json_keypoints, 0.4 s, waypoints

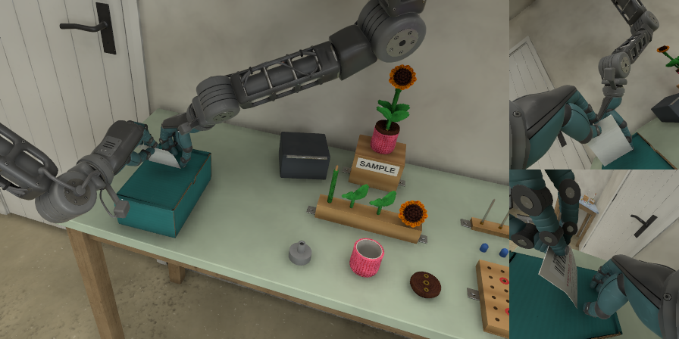R 250 67 874, 3 6 -100, 86 51 6, 29, tips 17 25 124, 21 69 125, 4 69 125, -13 70 122. L 177 126 961, 64 -49 -59, -46 37 -81, 0, tips 16 -39 123, 22 -49 125, 3 -49 124, -12 -47 121. Base. Camera -549 151 1452, 75 -26 -61, -29 -96 5
{"right": {"points": [245.7, 60.4, 993.3, 228.6, 54.6, 872.1, 270.8, 79.7, 874.9], "thumb": [16.8, 24.8, 124.4], "index": [21.4, 68.7, 125.3], "middle": [3.9, 69.1, 125.1], "ring": [-12.7, 69.7, 121.7]}, "left": {"points": [99.8, 185.0, 1032.2, 172.0, 129.7, 953.3, 181.2, 122.3, 969.5], "thumb": [15.8, -38.7, 123.1], "index": [21.6, -49.0, 125.2], "middle": [3.5, -48.9, 124.4], "ring": [-11.9, -47.5, 121.0]}, "base": [0.0, 0.0, 0.000]}

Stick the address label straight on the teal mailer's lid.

{"right": {"points": [246.0, 57.5, 988.5, 229.7, 50.8, 867.3, 272.4, 76.2, 870.3], "thumb": [10.7, 23.8, 124.4], "index": [21.4, 68.8, 125.3], "middle": [3.9, 69.6, 125.8], "ring": [-12.7, 69.8, 121.7]}, "left": {"points": [100.0, 184.7, 1035.4, 173.3, 128.4, 958.3, 182.3, 121.2, 974.7], "thumb": [16.8, -53.7, 118.1], "index": [20.0, -39.0, 121.4], "middle": [4.1, -44.4, 121.9], "ring": [-12.5, -46.6, 120.0]}, "base": [-0.1, -0.1, 0.000]}
